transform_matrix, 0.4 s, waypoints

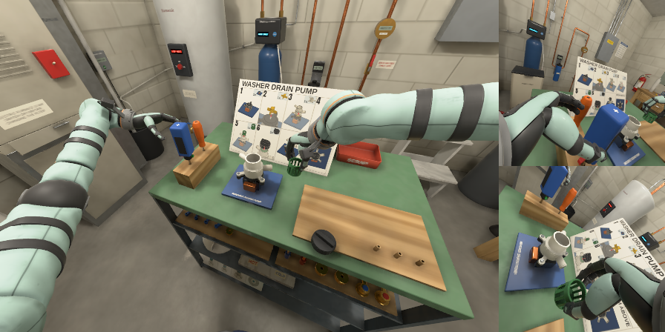R 558 -44 155, 1 -2 -100, 85 53 0, 36, tips 13 13 104, 20 62 105, 6 61 105. L 614 354 191, -30 -86 -42, -95 30 5, 70, tips 13 2 105, 20 -80 105, 5 -81 105. Base. Head 10 32. Camera 182 16 478, 72 14 -68, 17 -99 -3
right matrix: -0.531 0.847 0.011 0.558 0.847 0.532 -0.022 -0.044 -0.025 -0.003 -1.000 0.155; gripper: 0.036; thumb: 0.013 0.013 0.104; index: 0.020 0.062 0.105; middle: 0.006 0.061 0.105
left matrix: -0.083 -0.952 -0.296 0.614 -0.418 0.303 -0.857 0.354 0.905 0.053 -0.423 0.191; gripper: 0.070; thumb: 0.013 0.002 0.105; index: 0.020 -0.080 0.105; middle: 0.005 -0.081 0.105
base: 0.000 0.000 0.000
head: 0.170 0.560

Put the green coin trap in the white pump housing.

right matrix: -0.531 0.847 0.020 0.575 0.847 0.531 -0.032 0.037 -0.037 0.000 -0.999 0.187; gripper: 0.022; thumb: 0.013 0.021 0.104; index: 0.020 0.060 0.105; middle: 0.005 0.057 0.104
left matrix: -0.083 -0.952 -0.296 0.614 -0.423 0.303 -0.854 0.354 0.902 0.054 -0.428 0.191; thumb: 0.013 0.002 0.104; index: 0.020 -0.081 0.105; middle: 0.005 -0.080 0.105
